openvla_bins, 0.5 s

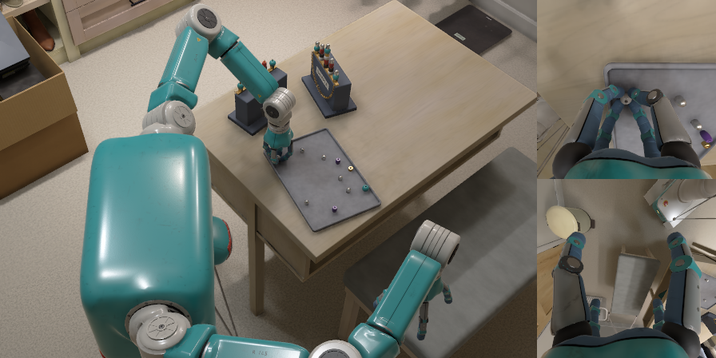R 292 247 1351, -1 62 79, -8 -78 61, 126, tips 0 -73 123, 72 0 123, 0 72 123, -72 0 123. L 27 -66 1952, -1 62 78, 32 -74 59, 12, tips 0 12 124, 13 0 125, 0 -14 124, -13 0 125. Base. Camera 1514, 1 -62 -79

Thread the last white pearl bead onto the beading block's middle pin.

128 128 128 128 128 128 255 128 128 128 128 128 128 128 128 128 128 128 128 128 128 128 128 128 128 0 128 123 124 120 128 122 128 136 122 136 128 122 128 128 128
